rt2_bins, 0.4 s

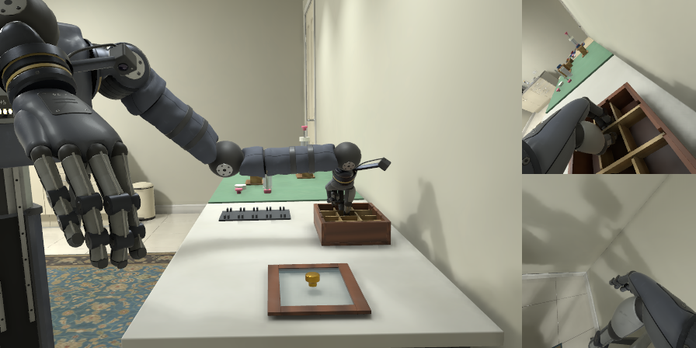R 603 -96 243, 0 0 -100, 100 0 0, 96, tips 15 -12 123, 21 106 124, 4 106 125, -13 107 122, -28 104 102. L 290 778 38, -5 5 -100, 67 -74 -8, 0, tips 15 -40 124, 24 -54 125, 6 -54 125, -10 -42 56, -22 -42 51. Base. Camera 983 -268 354, -69 70 -15, 72 70 -3

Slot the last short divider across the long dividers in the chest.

0 128 128 128 128 128 128 0 128 128 128 128 128 128 128 128 128 128 128 128 128 128 128 128 128 124 128 128 128 254 128 128 128 127 129 128 128 128 128 128 128 128 128 128 128 128 128 128
